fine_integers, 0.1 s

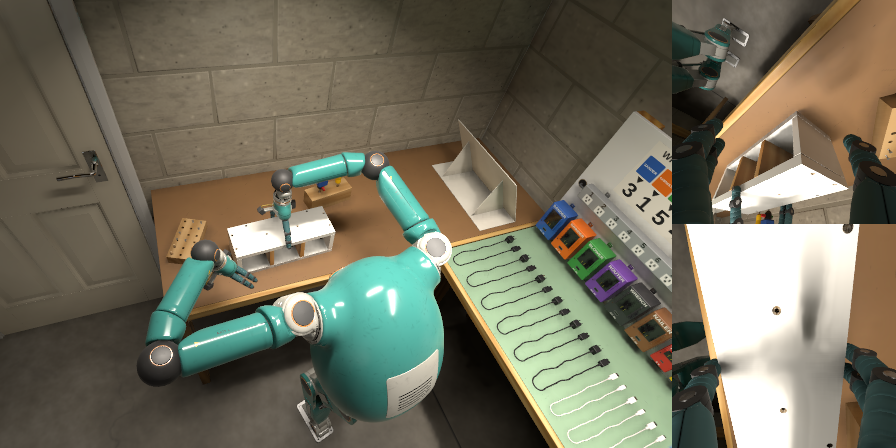R 457 78 123, -3 1 -100, 99 -12 -4, 126, tips 0 -76 145, 12 68 146, -12 68 146. L 358 297 130, 20 -33 -92, 84 54 -1, 126, tips 0 75 145, 12 -74 147, -12 -74 146. Base. Camera -326 475 1234, 50 -41 -77, -51 -85 12
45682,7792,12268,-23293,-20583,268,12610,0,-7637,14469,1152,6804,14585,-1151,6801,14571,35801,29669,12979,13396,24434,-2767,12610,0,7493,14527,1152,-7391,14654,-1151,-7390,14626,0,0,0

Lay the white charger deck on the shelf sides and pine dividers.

45690,7788,12187,-23283,-20576,300,12610,0,-7936,14324,1151,7091,14586,-1152,7088,14572,35853,29647,12993,13398,24434,-2769,12610,0,7556,14517,1151,-7339,14658,-1151,-7298,14632,12,-4,-1
